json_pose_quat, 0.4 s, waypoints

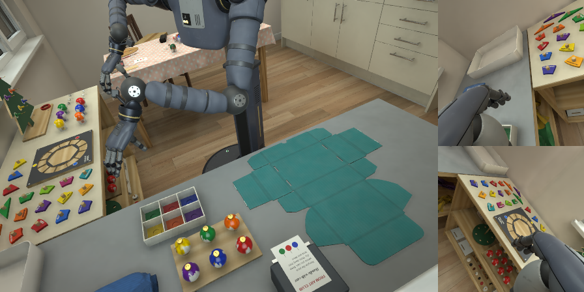R 367 -312 971, 0 0 -100, 100 0 0, 96, tips 15 -12 123, 21 106 124, 4 106 125, -13 107 122, -28 104 102. L 600 112 925, 0 0 -100, -100 0 0, 96, tips 15 12 123, 21 -106 124, 4 -106 125, -13 -107 122, -28 -104 102. Base. Camera 759 766 1410, -48 -59 -65, -66 73 -17
{"right": {"position": [0.367, -0.312, 0.971], "rotation": [0.000, -0.707, -0.707, 0.000], "gripper": 0.096, "thumb": [0.015, -0.012, 0.123], "index": [0.021, 0.106, 0.124], "middle": [0.004, 0.106, 0.125], "ring": [-0.013, 0.107, 0.122], "little": [-0.028, 0.104, 0.102]}, "left": {"position": [0.600, 0.112, 0.925], "rotation": [0.000, -0.707, 0.707, 0.001], "gripper": 0.096, "thumb": [0.015, 0.012, 0.123], "index": [0.021, -0.106, 0.124], "middle": [0.004, -0.106, 0.125], "ring": [-0.013, -0.107, 0.122], "little": [-0.028, -0.104, 0.102]}, "base": [0.000, 0.000, 0.000]}

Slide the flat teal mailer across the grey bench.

{"right": {"position": [0.368, -0.311, 0.971]}, "left": {"position": [0.600, 0.114, 0.925], "rotation": [0.000, -0.707, 0.707, 0.000]}, "base": [-0.010, -0.001, 0.156]}
